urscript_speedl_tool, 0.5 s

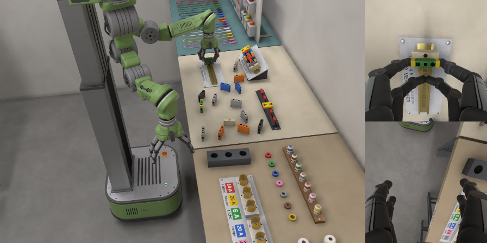R -105 915 895, 0 100 0, 96 0 29, 126, tips 18 -74 147, 18 74 147, -18 74 147, -18 -74 147. L 80 1014 1696, 1 100 4, 100 -2 10, 48, tips 19 30 145, 18 -34 145, -18 -6 140, -18 6 140. Base. Camera 1057, -5 65 76, 100 7 0

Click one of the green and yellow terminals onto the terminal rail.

speedl(in_tool([0.000, 0.000, 0.000, 0.00, 0.00, 0.00]), a=5) # right
rq_move(0) # right
set_thumb([0.000, 0.000, 0.000]) # right
set_index([0.000, 0.000, 0.000]) # right
set_middle([0.000, 0.000, 0.000]) # right
set_ring([0.000, 0.000, 0.000]) # right
speedl(in_tool([-0.077, 0.000, -0.082, 0.01, 0.00, -0.23]), a=5) # left
rq_move(114) # left
set_thumb([0.000, 0.030, 0.002]) # left
set_index([0.000, -0.029, 0.002]) # left
set_middle([0.000, -0.052, 0.012]) # left
set_ring([0.000, 0.052, 0.012]) # left
set_base([0.000, 0.000, 0.000])
